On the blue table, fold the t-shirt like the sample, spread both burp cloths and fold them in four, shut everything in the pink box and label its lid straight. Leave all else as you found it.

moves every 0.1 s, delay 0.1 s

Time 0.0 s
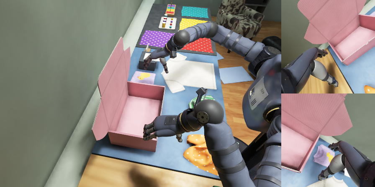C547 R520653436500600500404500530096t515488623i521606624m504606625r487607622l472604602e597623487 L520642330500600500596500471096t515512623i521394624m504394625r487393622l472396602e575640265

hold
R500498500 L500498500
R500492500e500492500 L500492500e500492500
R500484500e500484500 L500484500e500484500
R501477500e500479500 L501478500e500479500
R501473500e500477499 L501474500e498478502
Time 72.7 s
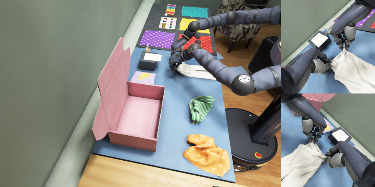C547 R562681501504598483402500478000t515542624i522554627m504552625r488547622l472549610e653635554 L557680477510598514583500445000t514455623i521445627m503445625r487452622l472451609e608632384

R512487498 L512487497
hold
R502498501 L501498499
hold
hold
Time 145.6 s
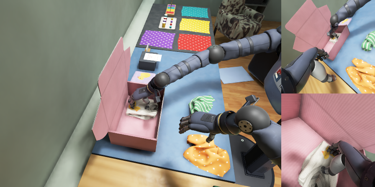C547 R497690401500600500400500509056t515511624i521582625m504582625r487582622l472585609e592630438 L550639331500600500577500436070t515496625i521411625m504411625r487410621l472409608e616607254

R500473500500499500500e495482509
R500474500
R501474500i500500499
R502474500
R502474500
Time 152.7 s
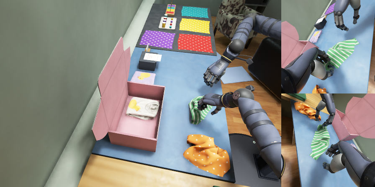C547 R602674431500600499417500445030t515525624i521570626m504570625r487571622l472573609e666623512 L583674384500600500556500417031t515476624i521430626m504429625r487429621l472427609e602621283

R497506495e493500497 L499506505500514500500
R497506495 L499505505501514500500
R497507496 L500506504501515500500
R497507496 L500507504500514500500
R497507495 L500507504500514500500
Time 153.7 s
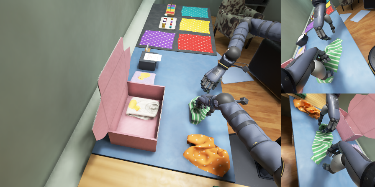C547 R599682426500600500417500445031t515524624i521570626m504570626r487571622l472573609e660627509 L583682388500600500505500400032t515477624i521430626m504430625r487429621l472427609e600622287

R496510496 L501510504500514500500
R497510497 L501510503500514500500
R498506498 L501506501500509500500
hold
L500500500
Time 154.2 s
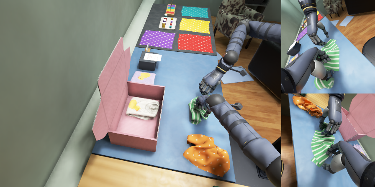C547 R597687424500600500417500445031t515524624i521570626m504570626r487571622l472573609e658630507 L583686390500600500483500401032t515477624i521430626m504430625r487429621l472427609e598624292

L500500500
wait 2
R500504499500498500500 L502504500
R501508498500496500500 L505508501
R501510498500495500500 L506510501
R501509498500494500500 L506510501
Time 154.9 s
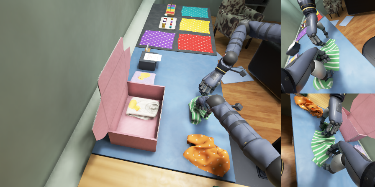C547 R597688423500600500418500442031t515524624i521570626m504570626r487571622l472573609e658630507 L584688390500600500483500401032t515477624i521430626m504430625r487429621l472427609e598625292

R500509498500494500500 L506510501
R500509498500495500500 L505509501
L503506501
R501502500 L501502500
hold
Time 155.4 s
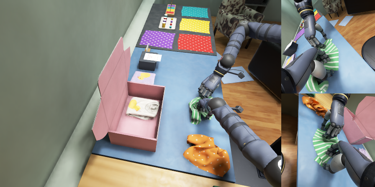C547 R598693422500600500424500435032t515524624i521570626m504570626r487571622l472573609e658631506 L587693391500600500484500401032t515477624i521430626m504430625r487429621l472427609e599628292

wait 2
L500500500
R500502500 L500501500
R500503500 L500502500
R500503500 L500502500
L500502500
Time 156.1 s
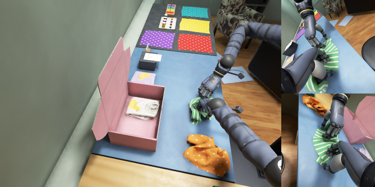C547 R598693423500600500424500435032t515523624i521570626m504570625r487571622l472573609e658632506 L587693391500600500484500401032t515477624i521430626m504430625r487429621l472427609e599628292

R500503500
Rt501500500m500501500 L500502500
L500503500i501499500
hold
Ri500501500
hold
Rm499501500
Li500498500m501499500
Rt500505500i500495500m500496500r500495500l500495500 Lt500495500i500504500m500505500r500505500l500505500
hold
Rt500505500i500495500m500495500r500495500l500495500 Lr500505500l501505500
Rt500505500i500495500m500495500r500495500l500495500 Lt500496500i500504500m500505500r500505500l501506500
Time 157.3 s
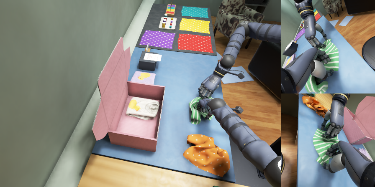C547 R598693422500600499424499435027t515526624i521567625m504568625r487567622l472569609e658632506 L587693391500600501484501401026t515474624i521433625m504434625r487433621l472431609e599628292

Rt500505500i500495500m500495500r500495500l500495500 L499504499t500496500i500504500m500505500r500505500l500506500
R500502500t500505500i500494500m500495500r500495500l500495500 Lt500496500i500504500m500505500r500505500l500505500
Rt500506500i500494500m500495500r500495500l500495500 L500503499t500495500i500505500m500505500r500505500l500506500
R500503501t500506500i500494500m500495500r500495500l500495500 Lt500495500m500505500r500505500l500506500
Rt500506500i500493500m500495500r500494500l500494500 Lt500494500i500505500m500505500r500505500l500506500
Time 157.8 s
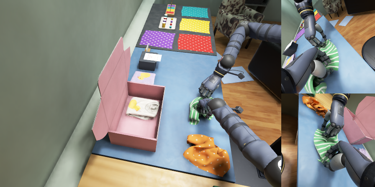C547 R598693422500600499424499435014t515531625i521561626m504561625r487560622l472561609e658632506 L587693391500600500484500401016t515471625i521438625m504441625r487440622l472439610e599628292

Rt500507499i500493499m500494499r500494500l500494500 Lt500493500i500505500m500505500r500505500l500506500
Rt500507499i500492499m500494500r500494500l501494500 Lt500492499i500505500m500505500r500505500l500506500
R500502501t500508499i500492499m500494500r500494500l501494500 Lt500491499i500505500m500505500r500505500l500506500
Rt500503499m500494499r500494500l500495500 Lt500491499i500505500m500505500r500505500
R500503500t501510497i499494498m501496498 L499502500t500493500i500506500m500505500r500505500
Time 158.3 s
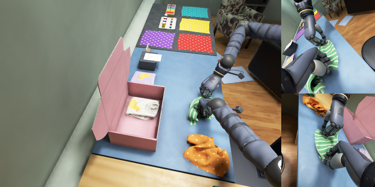C547 R598693423500600500424500435002t515536625i521552626m503555626r487551622l472552610e658632506 L587693391500600500484500401002t515464625i521445626m504448626r487448622l472449610e599628292

Rt503526490i498487495m501492496 L499503499t500492500i500506499
Rt505539481i498481491m501489494 Lt501488496i499506498m501503498
Rt506543477i498478489m501487493 Lt503472489i498515494m501508496
Ri499478489 Lt505456479i497524489m501513493
Rm502488494 L500503500t506452476i497525488m501514493
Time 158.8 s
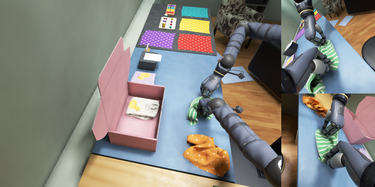C547 R598693422500600500424500435000t514540624i521550626m503552626r487547622l472549609e658632506 L587693391500600500483500401000t515463626i521448626m504450626r487453622l472451610e599628292

Rt507532481m502487494 L500503500
hold
L499503499
hold
hold
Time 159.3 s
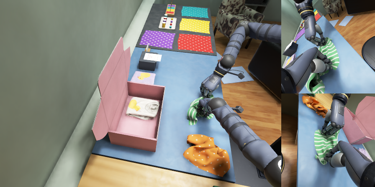C547 R598693423500600500424499435000t512549621i521546624m508553626r487547622l472549609e658632506 L587693391500600500483500401000t515461626i522447626m505449627r487453622l472451610e599628292

hold
hold
R500502500
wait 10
R501491501 L501491497
R501480502501499500500 L502480495
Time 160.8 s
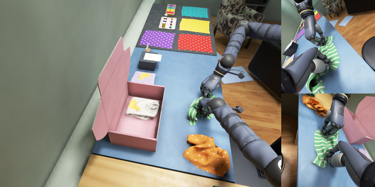C547 R598693423500600500424500435000t513549621i521546624m509554627r487547622l472549609e658632506 L587693391500600500483500401000t515461626i522447626m505449627r487453622l472451610e599628292

R501473503t507529483 L503473496
R503473502 L504473495499499499500
R503473503500498499500 L504473495499497500500
R502474503500496499500t506517491i499490495m496489494r500504500l500502500 L504474496500495500500
R502473502500495500500t505512493i500493497m495491495l501504500 L504474495500494500500e502485492
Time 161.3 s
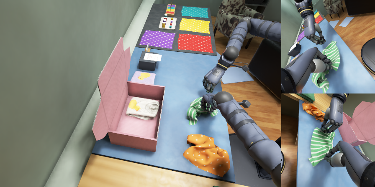C547 R599680424500600500425500434000t512550621i521546624m509554628r487547622l472549609e659625508 L589680388500600500486500401000t515461626i522447626m505449627r487453622l472451610e599622288

R503474502500495500500t503500499i499501500m496495497 L504473495500494500500e502483492
R504474502500496500500i498503501l500502500 L505474495500494500500e503483490
R503476502500496500500t502497500i499503501m501497499 L505476495500495499500
R502485501t503496501i500503501 L503485497500497499500
Ri501503501
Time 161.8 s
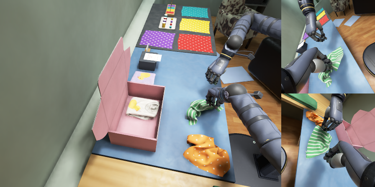C547 R600666425500600501431500428000t512548621i522547624m503553627r487551622l472553609e660619510 L591666386500600500496500400000t515461626i522447626m505449627r487453622l472451610e601614284

Rt502497501m500498499
Rt502497501
R500500500
Ri501503501m500498499
Rt502496501
R500500501i502504502m500499499r500501500l500501500 L500498501
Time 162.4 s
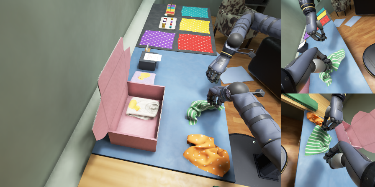C547 R600665425500600500431500427000t512547620i523547624m503553627r487551622l472553609e660618510 L591665385501600500497500400000t515461626i522447626m505449627r487453622l472451610e601613283

R501500506500499500500t501488502i503510503m500506500r500508501l499507501 L501491505
R502500510500498500500t501477502i502520503m499515500r500514500l499517501 L502483508500500501500
R503501512500497500500t500475501i501522501m500517500r500517500l500520500 L503481509
R503501511t500482501i498514499m501513499r501517499l501512499 L503481509
R502501510500498500500t501492501i497509499m501509500r501510499l501508499 L503481509
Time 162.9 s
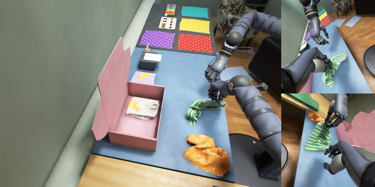C547 R601665430500600501434500425031t513523623i526569627m503568626r487567622l472571610e663618512 L592658389500600500497500400000t515461626i522447626m505449627r487453622l472451610e600611285

R502501510500497500500i498504499m501505500r500505500 L502481508
R502501510i498503500m500503500r500502500 L502481508
R502501510499498500500i499501499 L502480509
R502502510499497500500l500501500 L502481508
R502503509t500501500 L502480507
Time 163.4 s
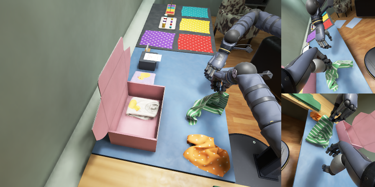C547 R602665435500600500437500422042t514518624i522575626m504575626r488575622l472576609e669617514 L593647393500600500497500400000t515461626i522447626m505449627r487453622l472451610e597606290

R502503508501498500500t501501501i499499500 L502481507e498486506
R502503509501498500500 L502481507e498486507
R502504509500498500500 L501480507
R502504507500498500500 L501482506
R501503504 L501490503
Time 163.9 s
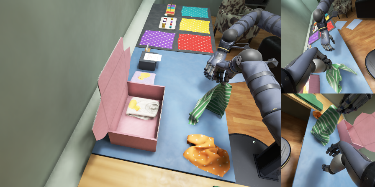C547 R603667440500600500440500420040t515519625i521574626m504575626r488575622l472577609e673617515 L594637397500600500497500400000t515461626i522447626m505449627r487453622l472451610e596600294

hold
hold
hold
hold
hold
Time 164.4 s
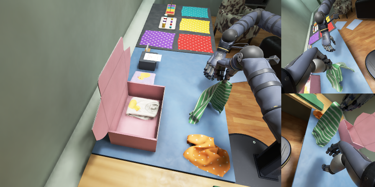C547 R603668440500600500441500420040t515519625i521574626m504575626r488575622l472577609e674617515 L594635397500600500497500400000t515461626i522447626m505449627r487453622l472451610e596598295

hold
hold
hold
R501500497500499500500 L497500491
R501500495499498500500 L494500481
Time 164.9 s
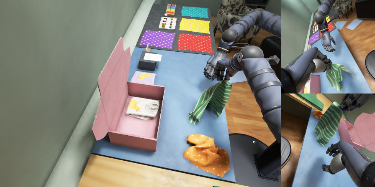C547 R603668440500600500441500420040t515519625i521574626m504575626r488575622l472577609e674617515 L594635397500600500497500400000t515461626i522447626m505449627r487453622l472451610e596598295

R501501492500498499500 L493500477
R501501491500498499500 L494500477
R501501491500497500500e494499499 L494500478
R502501491500497500500e494499499 L494501479
R502500490500497500500e493501498 L494502479500499500500
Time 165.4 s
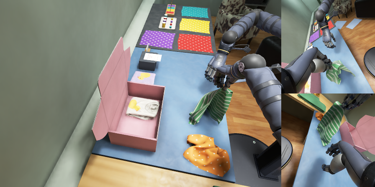C547 R604669436500600500445500417040t515519625i521574626m504575626r488575622l472577609e671617514 L590635385500600500497500400000t515461626i522447626m505449627r487453622l472451610e600601285

R502500488500497500500e491501497 L493503478500498500500
R501500486500497500500 L493505478500498500500
R501501486500497500500 L494507479
R502501486500497500500 L494509481500498500500
R502501487500497500500 L494510481
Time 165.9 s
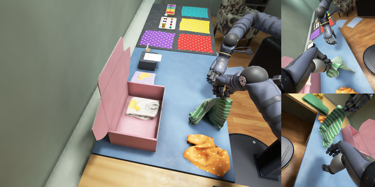C547 R605669429501600500449500414040t515519625i521574626m504575626r488575622l472577609e666618513 L587638374500600500500500400000t515461626i522447626m505449627r487453622l472451610e606604276

R501501488500497500500 L494511482499498500500e511502486
R501502489500498500500 L494512482499498500500
R500502489499498500500 L494514483500498500500
R500502489499498500500 L495516484500498500500
R500501490500498500500 L495516484500498500500
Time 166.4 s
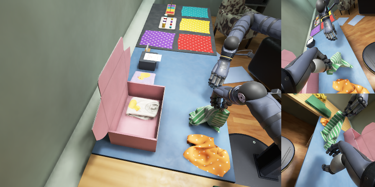C547 R605670423501600499453500412040t515519625i521574626m504575626r488575622l472577609e661619510 L584645364500600500504500400000t515461626i522447626m505449627r487453622l472451610e612607268

R501501490500498500500 L496516485500498500500
R500501490500498500500 L496517486500498500500
R500502490500497500500 L497517486500498500500
R500502491 L497518487500497500500
R501502490500498500500 L498519488500497500500
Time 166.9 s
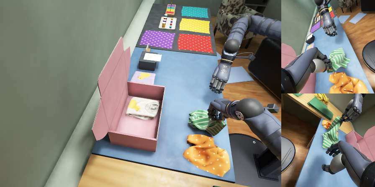C547 R605671417501600500457500410040t515519625i521574626m504575626r488575622l472577609e656621508 L582654356500600500508500400000t515461626i522447626m505449627r487453622l472451610e618610263

R501502490500497500500 L498520488500498500500
R500502491 L498518490500498501500
R500501495500499501500 L499511494
L500504498
hold
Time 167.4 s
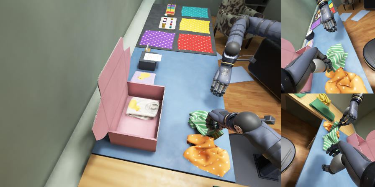C547 R606671413500600500460500408040t515519625i521574626m504575626r488575622l472577609e652622505 L581663351499600500512500401000t515461626i522447626m505449627r487453622l472451610e622613259

hold
hold
hold
hold
R501501490500502500500t500501500i500498500m500498500r500497500l500497500 L498498500
R501502480500504500500t500509499i500495499m500497499 L496496501500500499500
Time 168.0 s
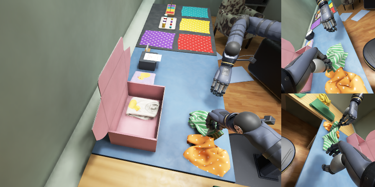C547 R606671413500600500460500408040t515519625i521574626m504575626r488575622l472577609e652622506 L581663351499600500511500401000t515461626i522447626m505449627r487453622l472451610e622613259

R501503475500505500500t500503500i500498500 L495495500
R501503476500506500500t500508498i500495499m500497499e482504487 L494496500
R501504476500506500500t500498500i500501500m500499500e481504485 L494496500
R500504477500505500500 L494495500
R499505477500505500500 L494495500
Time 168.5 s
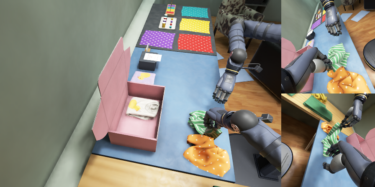C547 R606673400500600500451500413030t515525624i521570625m504571625r488572621l472574609e643625499 L578660351500600500511500401000t515461626i522447626m505449627r487453622l472451610e621613260

R499505478500505500500 L494496500
R499506478500506500500 L493496500e496494503
R498506478500506500500 L492495500e496495503
R497507478500506500500 L492495501
R497508478500506500500 L492496500
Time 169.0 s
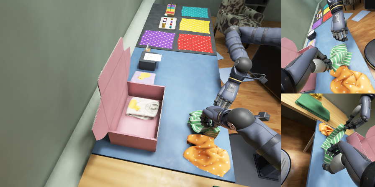C547 R605676388501600500442500419034t515523624i521571625m504571625r488572621l472574609e634630488 L574658351500600500511500401000t515461626i522447626m505449627r487453622l472451610e619611262

R497509479500506501500 L492495500
R497509479500506501500 L491495500
R497510479500506500500 L491495500
R497510481500506500500 L491495500
R498506488 L494497500
